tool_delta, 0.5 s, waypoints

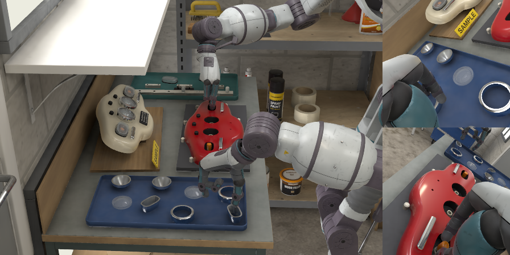R 64 857 1761, 0 100 0, -6 0 -100, 4, tips 22 41 153, 24 75 155, 9 56 78. L 67 857 1205, 1 100 0, 88 -1 -48, 41, tips 22 -16 153, 21 -100 155, 8 -54 93. Base. Camera 925, 0 48 88, 100 1 0

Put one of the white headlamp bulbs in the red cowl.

R492498477500500500501t501499500i499502500m500498508 L500500500500500500501t500500500i500500500m500500500 B500500500
